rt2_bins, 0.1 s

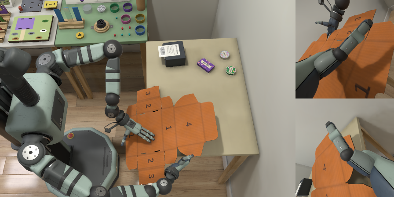R 667 -123 877, -1 100 6, 88 4 -47, 42, tips 98 35 41, 18 89 104, 3 90 105, -11 90 102. L 457 -31 786, 21 -12 -97, -85 46 -24, 81, tips 103 -20 37, 23 -121 81, 4 -129 85, -15 -123 81. Base. Camera 576 -541 2155, -5 47 -88, 100 -1 -5

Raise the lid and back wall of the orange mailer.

0 128 128 128 128 128 128 125 128 128 128 128 128 128 128 128 128 128 128 128 130 133 122 128 128 128 0 128 128 128 128 128 128 128 128 128 128 128 128 128 128 128
